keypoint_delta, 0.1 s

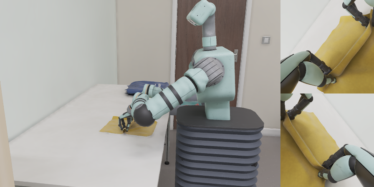R -46 545 1464, 0 100 -1, -100 0 6, 0, tips 13 29 105, 18 41 105, 3 43 105. L -82 544 1317, 0 100 0, 92 0 -39, 0, tips 13 -31 105, 18 -43 106, 4 -42 106. Base. Camera 1359, 0 25 97, 100 0 0

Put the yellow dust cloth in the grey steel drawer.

R499486500500501501500501501t506542474i496472483m501486492 L499487500500500499500500499t506457471i496530481m501515490 B500500500
